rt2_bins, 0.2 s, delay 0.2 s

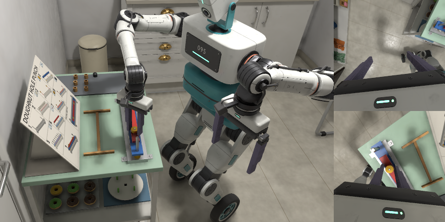R 484 22 91, 0 0 -100, 40 -92 0, 38. L 430 449 300, 0 0 -100, 0 -100 0, 128. Base. Camera 998 816 972, -50 -59 -64, -79 61 6

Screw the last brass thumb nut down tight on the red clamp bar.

0 128 128 128 128 128 213 179 128 128 128 128 128 128 0 128 128 128
